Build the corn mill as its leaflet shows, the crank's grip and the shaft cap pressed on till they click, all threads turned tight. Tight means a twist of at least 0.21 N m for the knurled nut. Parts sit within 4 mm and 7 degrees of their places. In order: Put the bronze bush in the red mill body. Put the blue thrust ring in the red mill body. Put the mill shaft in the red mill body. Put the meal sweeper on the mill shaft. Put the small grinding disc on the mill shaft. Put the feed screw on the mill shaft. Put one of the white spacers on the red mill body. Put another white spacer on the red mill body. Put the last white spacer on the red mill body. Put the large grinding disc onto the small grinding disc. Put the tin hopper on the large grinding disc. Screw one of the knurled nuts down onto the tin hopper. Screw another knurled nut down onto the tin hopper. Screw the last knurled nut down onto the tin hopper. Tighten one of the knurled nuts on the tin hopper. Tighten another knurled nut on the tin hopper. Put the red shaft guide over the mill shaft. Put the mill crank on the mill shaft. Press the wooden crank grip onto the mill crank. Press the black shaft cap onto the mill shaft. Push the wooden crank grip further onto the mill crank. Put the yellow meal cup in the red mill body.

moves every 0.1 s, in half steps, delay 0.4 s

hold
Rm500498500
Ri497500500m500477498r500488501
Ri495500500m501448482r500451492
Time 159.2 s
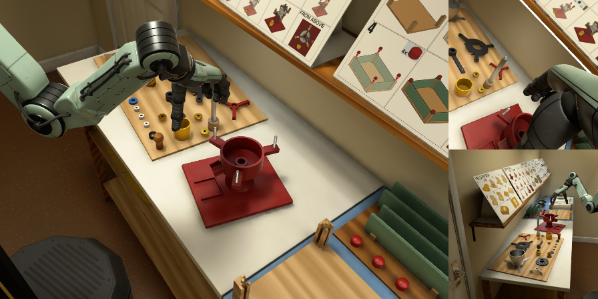C546 R485648427500600500557500582115t519487648i527625649m505626650r484626645e407643417

Ri494500499m502437455r502431465
Ri495500499m502457451r503444438
Rm502483467r504476447
hold
Rm500498492r500499493
Ri500501500m500499494r500500498
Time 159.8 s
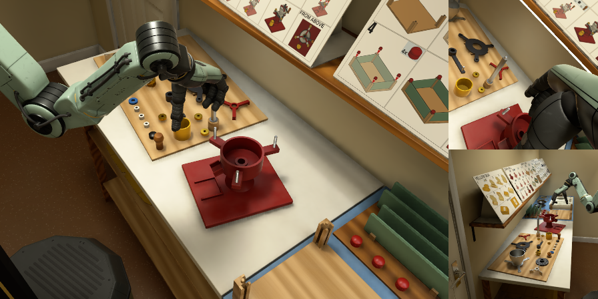C546 R485648427500600500557500582083t519487647i521621650m507557607r486553607e407643417

R491506514t500503501i500498500m500500496
R478514533t500507501i500494500
R465524557t500510501i500492500
R453532576t500510500i500491499
R447538585502500500500t500510500i500491500
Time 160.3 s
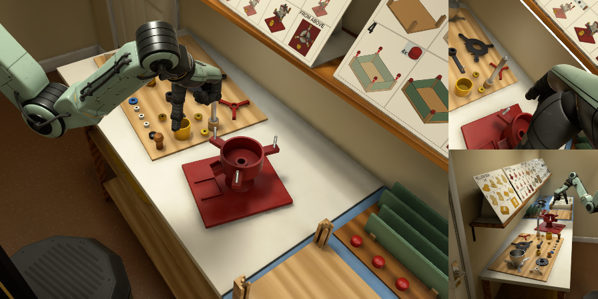C546 R485648428500600500557500582079t520488648i520619650m508552590r487549580e406644418

R447540585t500510500i500490500
R449540585t500510500i500490500
R449540585502500498500t500511500i500489500
R447540585t500511500i500490500
R447540585t500510500i500490500
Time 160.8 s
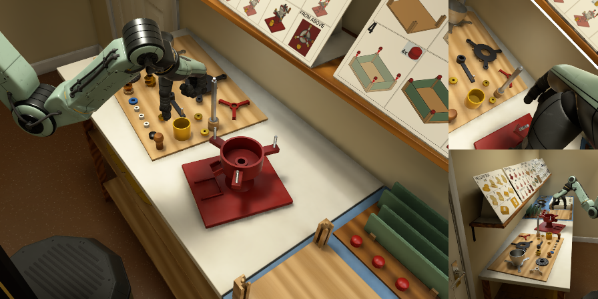C546 R472658448500600500557500582055t520504649i520604650m508552589r487549580e391652428

R447540585t500510500i500495500
R446540583504498499500t500499500i500499500
R448540583t500508499i501489498m500500498r500500498
R449540585t500501500i500498500m500500501r500499500
R447540585t500504500m500500501r500500501
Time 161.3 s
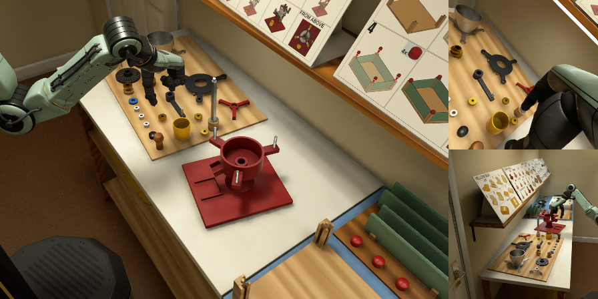C546 R459668470501600500557499582033t520519649i520589650m508552589r487549580e372658435

R447540585504500499500t500509499i500494499m500500499r499500500
R449540585t501520496i502480496m500500496r500500497
R448540583t500499500i500503500m500500501r500500501
R449540585i499511502r500500501
R449540585504500499500
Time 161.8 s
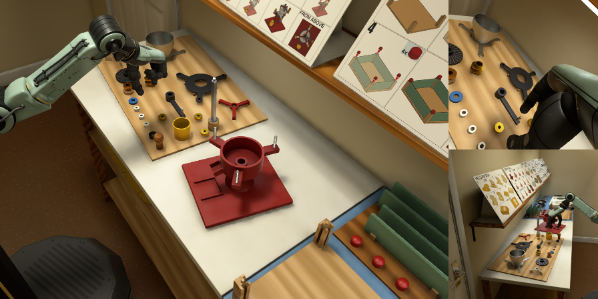C546 R444679493501600501557498582025t520525649i520586650m508552589r487548580e358659434

R449540585
R449540585
R456536573504500499500
R469530554
R482520530
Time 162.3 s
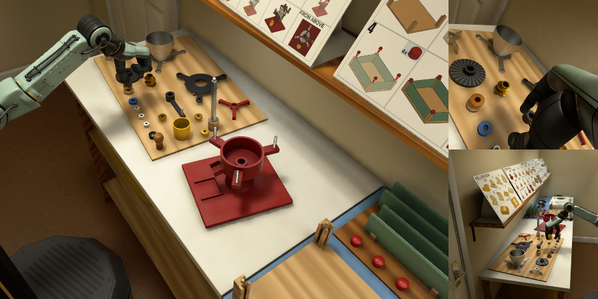C546 R428692519502600502557497582024t520526648i520587650m508552590r486548579e354659433

R494508511
hold
hold
R500520498
R500540498
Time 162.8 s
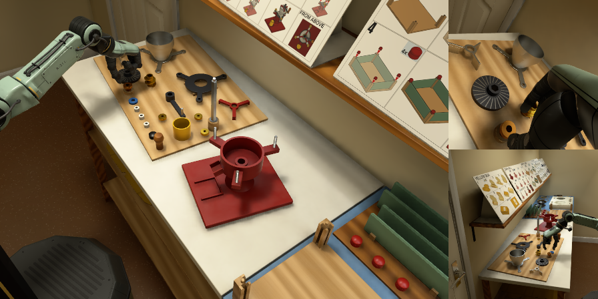C546 R420698532503600503557496582025t520526648i520587650m508552590r486548579e355659435

R500546498
R502538500
R502522500
R500506500
hold
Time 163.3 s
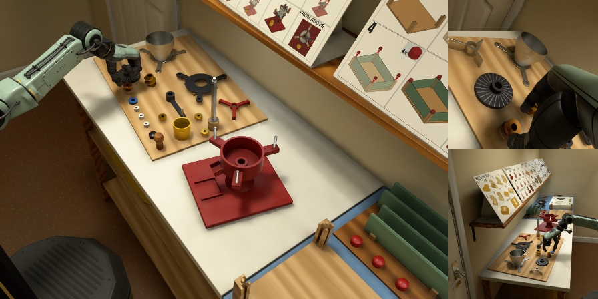C546 R420704531502600504557496582025t520526648i520587650m508552590r486548579e354659434

hold
Rt500504500i500496500
Rt500505500i500495500
Rt500505500i500494500
Rt500504500i500494500
Rt500503500i501494500
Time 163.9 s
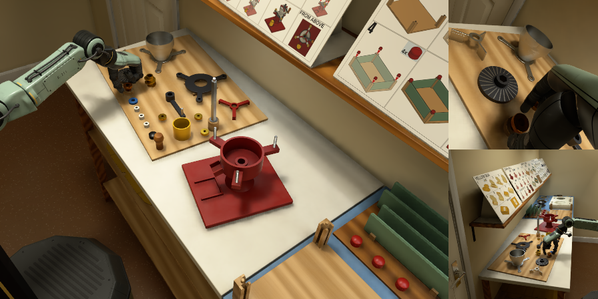C546 R421708531502600504557495582025t520526648i520587650m508552590r486548579e354659433

Rt500503500i501494500
Rt500499500i500498499
Rt500506499i501492498m500500498r500500499
Rt501514497i502486496m500499496r500500496
Rt502520494i503482494
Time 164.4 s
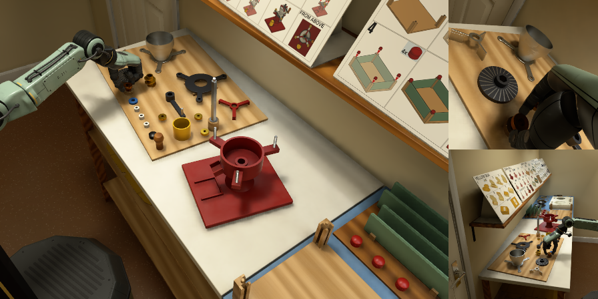C546 R421708531502600504557495582014t520532649i521578651m508552590r486548579e354659433

R505490495m500500496r500500496
R513472485t502519494i503481494m500500496r500500497
R530458469t502519495m500500496r500500497
R548454447498500498500m500500496r500501497
R560452436
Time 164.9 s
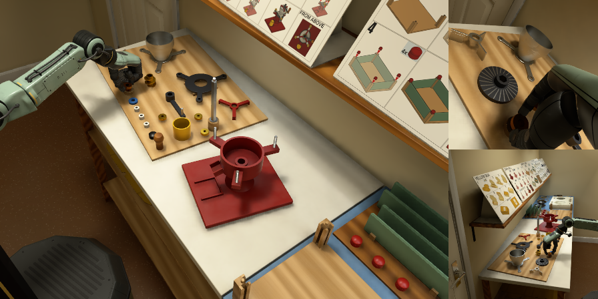C546 R421708531502600504557496582012t520533648i521576650m508552586r486548576e354659433

R563454431498500498500m500500496r500501497
R563454431
R563454433498500498500i502482494m500501497r500501497
R565454433497500497500
R565456431
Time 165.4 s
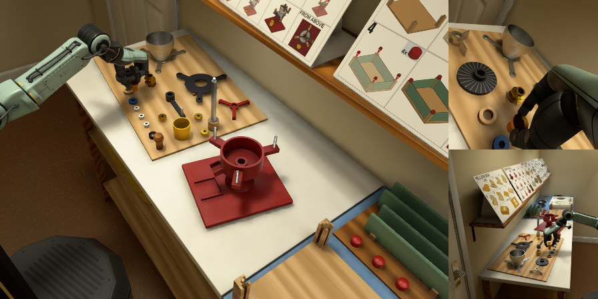C546 R432696519503600504557495582012t519533648i522576650m508552580r486550571e355659434

R565458429496502499500t503519495m500501499r500501499
R565460429496502499500
R567462430497500497500
R568464428
R568466428498500498500
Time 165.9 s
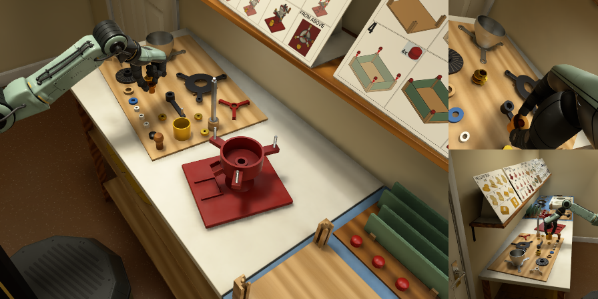C546 R450684499505600503557495582012t519533648i521576650m508553576r486551568e363659436

R566468428496500499500
R568472426
R568474426498502498500
R568476426497502497500
R568480426497500497500
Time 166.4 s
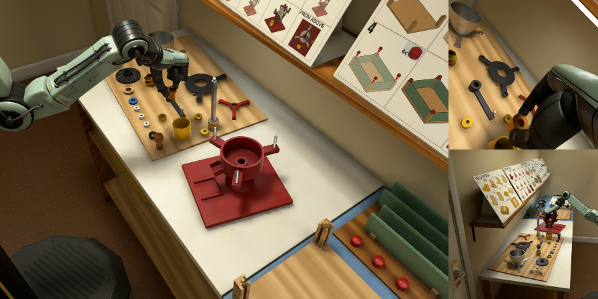C546 R469673479507600501557495582013t520533648i521576650m508554576r486551567e378656436

R568482426
R570484424498500498500
R570486424497500497500
R570486424
R568496426497502497500
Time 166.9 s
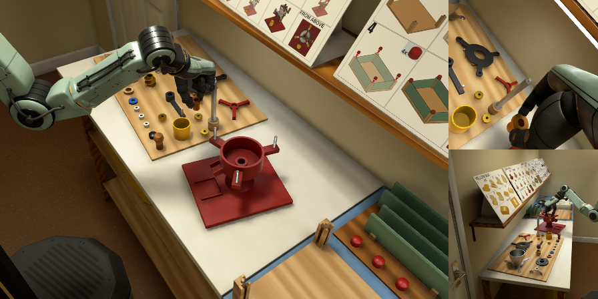C546 R490667456509600500556495582013t520533648i521576650m508554576r486551567e396650431

R565516429
R553544442
R538570459497500497500
R522578477
R507564492
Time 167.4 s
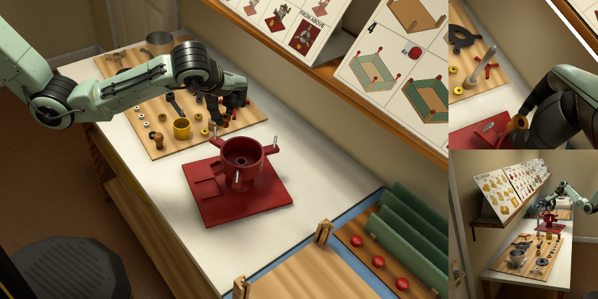C546 R509666435510599498557496582013t520533648i521576650m508554576r486551567e411641422

R500540500
R498518502
hold
hold
hold
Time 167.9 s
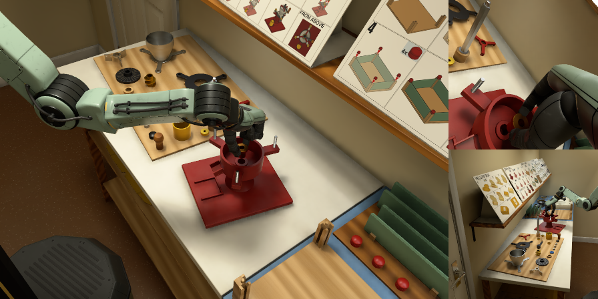C546 R515683428511599497556496582013t520533648i521576650m508554576r486551567e413639420

R499504504495502497500
R497508507491502494500
R497508507493500495500
R498506502
hold
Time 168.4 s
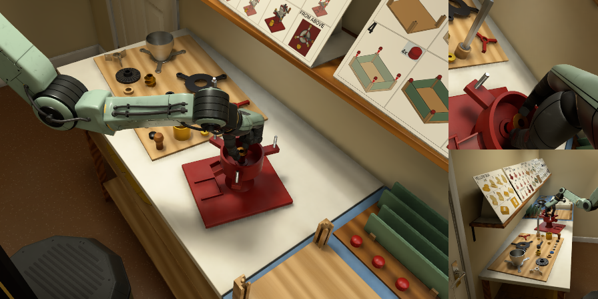C546 R515684428512599496557496582013t520533648i521576650m508554576r486551567e412640420

R500504498
R500502500
hold
R497500503
hold
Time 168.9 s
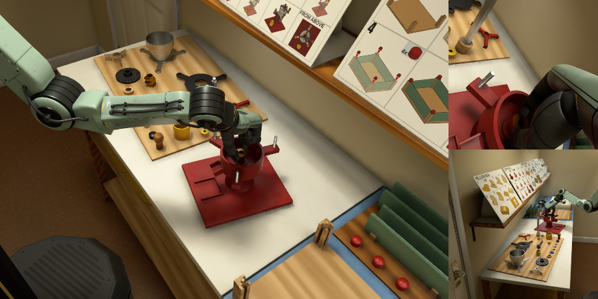C546 R515686429514599492557498582013t520533648i521576650m508554576r486551567e410641421

R498502500
R500502500
R502502500
R502502500
R502504498
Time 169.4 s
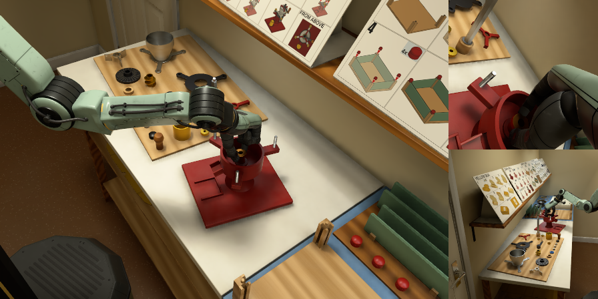C546 R515686429515599492557498582013t520533648i521576650m508554576r486551567e410642422

R503506497
R503506497
R502508498
R500508500
R500510500
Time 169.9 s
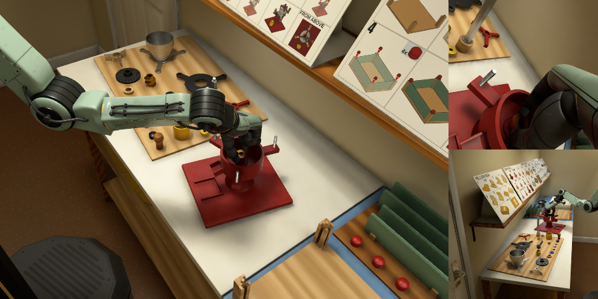C546 R515687429514599492557498582013t520533648i521576650m508554576r486551567e410641421

R500510500
R500510500
R498506500
R498502500
R500500500
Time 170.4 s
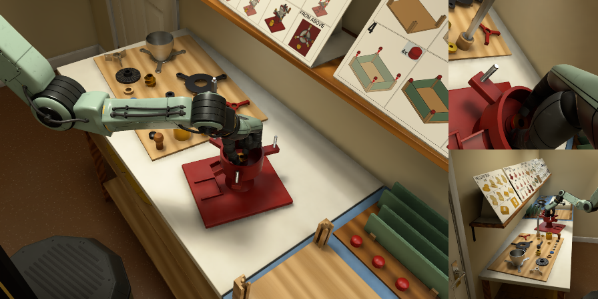C546 R516690429514599493557498582013t520533648i521576650m508554576r486551567e410641421

hold
hold
Rt501510498i501491498
R500498500t499500500i500499500
Rt500499500i500501500
R500494500
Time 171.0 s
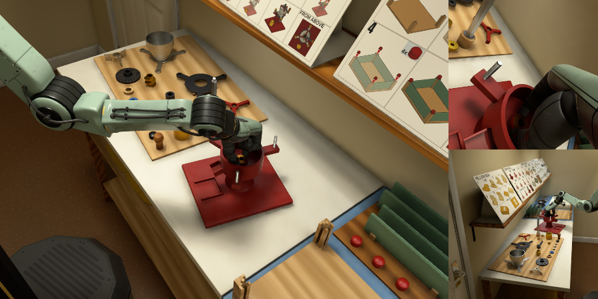C546 R516691429514599492557498582013t520533648i521576650m508554576r486551567e410641421

R500474500t500500499i500500499
R500454500500500502500t500499500i500501500
R500450500501500504500t500496500i499506500m500499503r500499504
R500456500503500505500m500500505r500499506
R500472500m500501508r500499506
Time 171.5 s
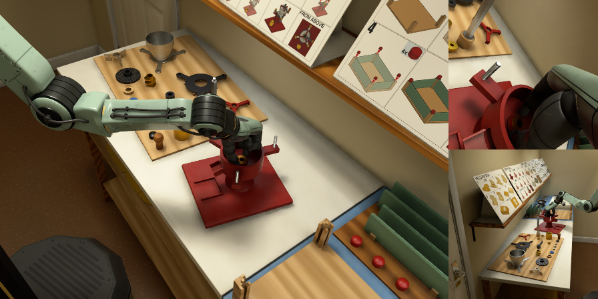C546 R516687429514599493557498582015t520532648i521577650m508554576r486551567e410641421

Ri500502500m500501506r500499506
R500500500500500502500m500501504r500499506
Rm500500503r500499505
Rr500499503
Rt499496501i499506501
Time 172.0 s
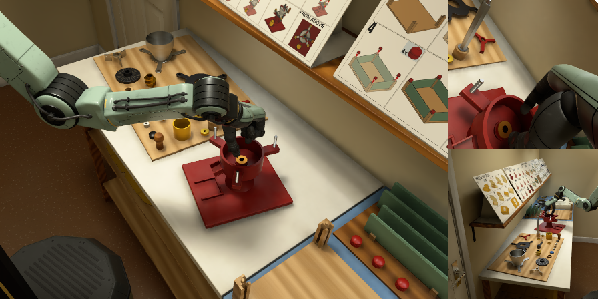C546 R516679429512599494557498582022t520528648i520584650m508554583r486550574e413639421

Rt499484503i499519502m500500502
Rt500473502i500530501
Rt501470499i501528498
Rt501476496i501520496m500499502
Rt500486497
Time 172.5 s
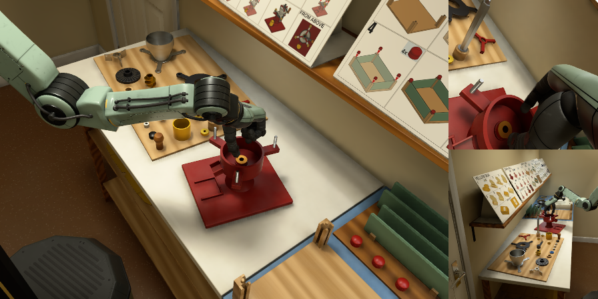C546 R516679429511599494557499582041t519517651i519599652m508554587r486548580e413639420

hold
hold
R500500500
R497498503t500502501i500498501
R483494518t500505501i500494501
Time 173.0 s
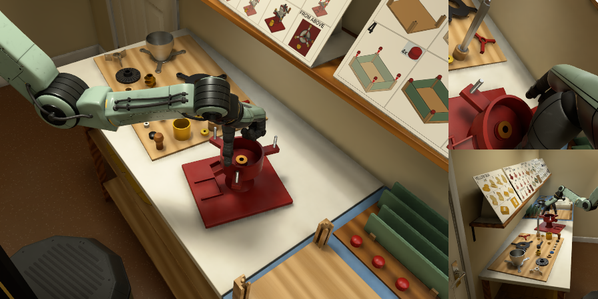C546 R516679429511599494557499582082t520487647i520624649m508553590r486548580e413639420

R465488536t500508501i500491501
R444484555500500502500t500510501i500491500
R431482570503500503500t500509501i500491500
R426488575t500506500i500491500
R424494576501500504500t500504499i500490499
R424504574501500506500t500503498i500490492
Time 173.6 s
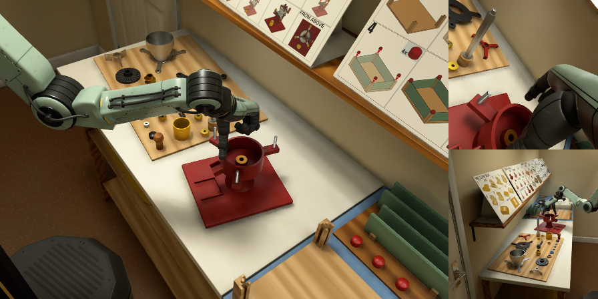C546 R508677436511599494557499582070t520494649i520614650m508553590r486548580e407644424

R426512575503498505500t499506499i500490487
R426520575t500508499i502491484
R426526573503500503500t500509495i501495491
R428530573503500505500t501510488i501496494
R429532570t502511482i501496498
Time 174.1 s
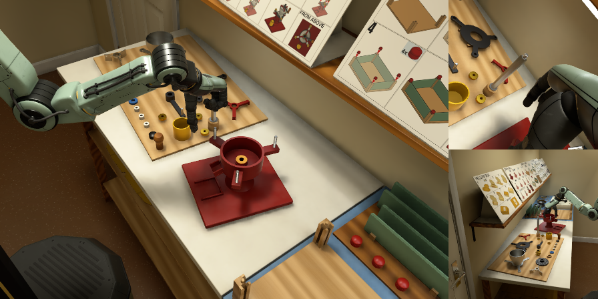C546 R487676457508600496557499582050t520505649i520596642m508553590r486548580e390652432

R431536570503500503500t502510486
R431538570t499502499i500497499m500500499
R429538570503498503500t500499500i500500499m499500500
R429538568t500501497i500501500
R431540568502500502500t501503496
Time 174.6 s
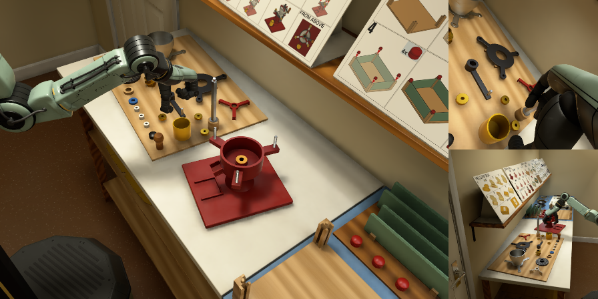C546 R465686479505600497558500582027t522523630i522587631m508553590r486548580e372658436

R431540570503500503500t500502500i501496499m500500499r500500499
R431538570503500503500t500499499i500499500m501500500r500500501
R431538568t501502499r500500501
R431540568505500503500t500501499i499502501m500500501
R434538565t500501500
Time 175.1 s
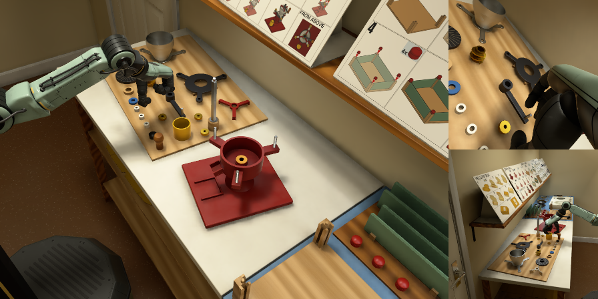C546 R445697499502600498557500582025t522525630i523585630m508553589r486548579e358659434

R447534550i500501500
R466526534502500502500
R483514518
hold
hold
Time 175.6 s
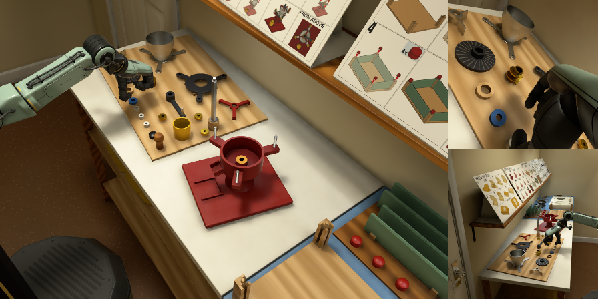C546 R429706515501600499557500582025t522526629i522587631m508553590r486548580e352659431

hold
R500522500
R502542500
R502546500
R502538500
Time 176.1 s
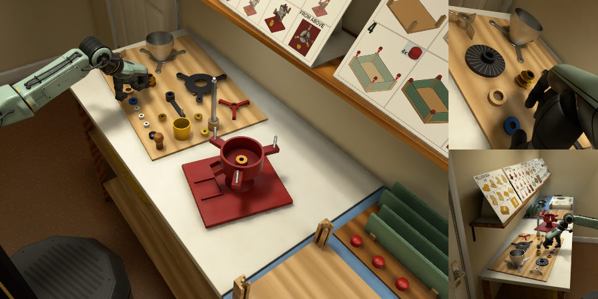C546 R427708517500600500557500582025t522526629i522587630m508553590r486548580e351659431

R500522498
hold
hold
Rt500504500i500497501
Rt500505500i500495501
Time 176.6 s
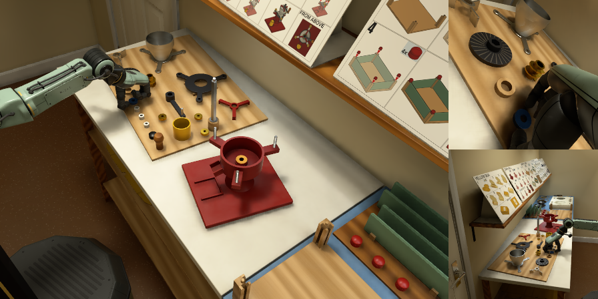C546 R428718517500600500557500582025t522526629i522587630m508553590r486548580e351659431

hold
R498504498t500503500i501495500
Ri501494500
hold
Rt500502500i500495500
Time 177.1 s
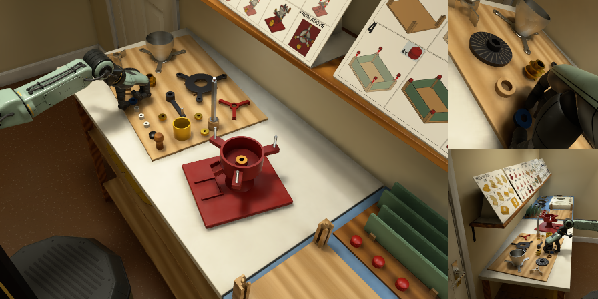C546 R428718517501600501557499582020t522530629i522584631m508553590r486548580e351659430

Rt500502500i500495500
Rt500503500i501495500
Rt500499499i500498499m500500499r500500499
Rt500501498i500497498m500500496r500500496
hold
R498492502t501504499i501497499m500500496r500500496
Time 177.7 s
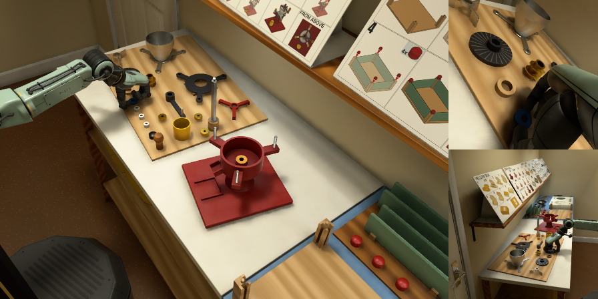C546 R428718517501600501557499582014t522533629i523578631m508553590r486548580e351659430

R499476504m500500496r500500497
R494460520i500496499m500500496r500500497
R484454540i500496499m500500496r500501497
R479464554m500500496r500501497
R478490558
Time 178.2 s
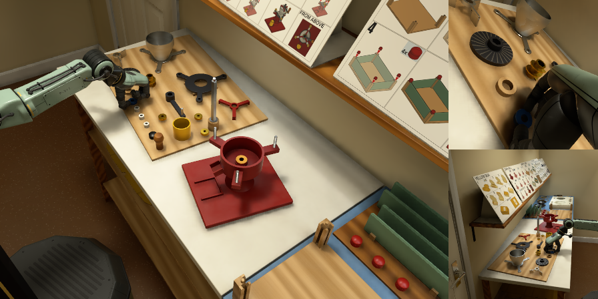C546 R427717517500600500557500582013t522533628i524578630m508553585r486548575e351659430

R481514547m500501498r500501498
R491526524
R497524505
R500512498
hold
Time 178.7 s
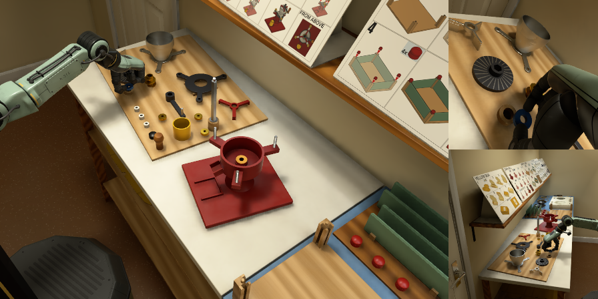C546 R422709529501600500557500582012t523534629i523577630m508553579r486550571e356659435

hold
hold
R502500500500500502500
R502500500498500502500
R500500500497500503500
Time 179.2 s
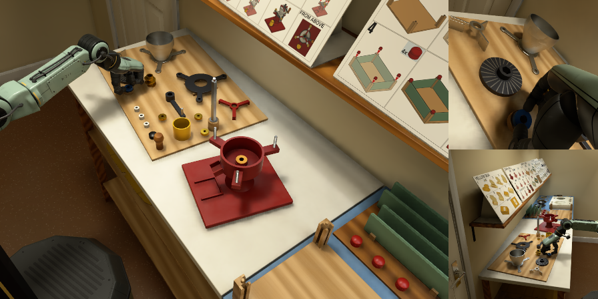C546 R422714531500600500557500582013t523534629i523577630m508554578r486550570e356659435

R500500502497500505500
R500500502497500505500
R500500500497500503500
R500502500497500503500
R500502500497500505500
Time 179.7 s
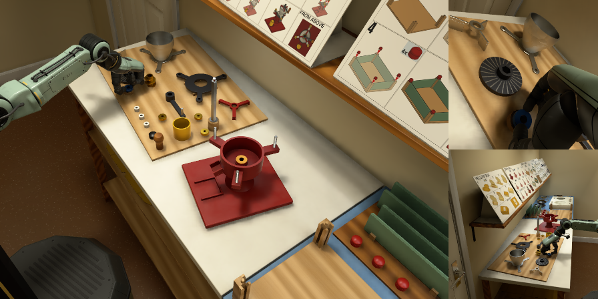C546 R422714531497600498557503582013t523534629i523577630m508554578r486550570e357659437

hold
R500500500498500502500
R500500502497500505500
R500500502497500505500
R500500500497500505500
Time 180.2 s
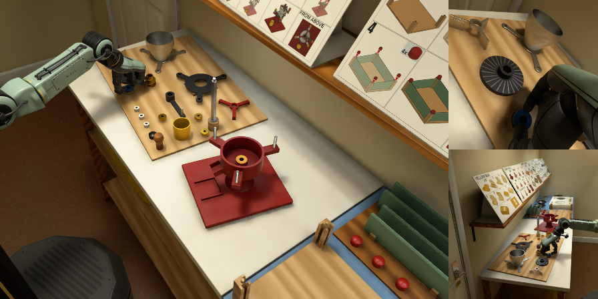C546 R422714531494600496557507582013t523534629i523577630m508554578r486550570e358659438

R500502500
R502500500498500502500
R500500500497500503500
hold
hold
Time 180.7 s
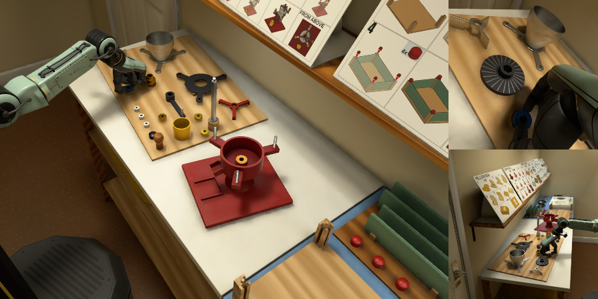C546 R422714531491599493557511581013t523534629i523577630m508554578r486550570e360659440

hold
Rt499501499i500498499
R500498500t500500499i500499500
Rt500499500i500501500
R500494500
